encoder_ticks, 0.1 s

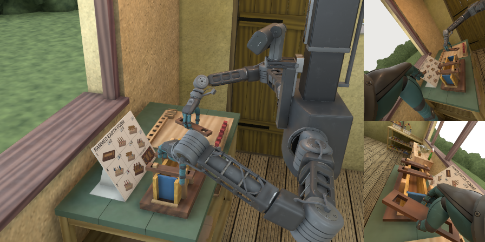R joints 77 84 -84 101 119 -59 -45, 472 -384 203, -11 8 -99, 58 81 0, 38, tips 16 19 124, 24 72 126, 6 72 125, -10 43 56. L joints 95 85 -73 107 128 -68 -37, 470 328 433, 13 -23 -97, -48 84 -26, 96, tips 15 12 123, 21 -106 124, 4 -106 125, -13 -107 122. Torso joints 398. Base. Camera 339 1294 1104, 10 -88 -46, -99 -12 0
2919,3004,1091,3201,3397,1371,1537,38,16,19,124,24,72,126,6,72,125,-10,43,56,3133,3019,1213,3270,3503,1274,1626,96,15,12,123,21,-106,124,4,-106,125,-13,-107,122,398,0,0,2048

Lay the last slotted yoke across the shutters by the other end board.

2996,2904,1031,3172,3426,1305,1459,24,17,41,118,23,62,123,6,62,122,-10,43,56,3132,3020,1213,3270,3503,1276,1625,96,15,12,123,21,-106,124,4,-106,125,-13,-107,122,399,0,0,2048
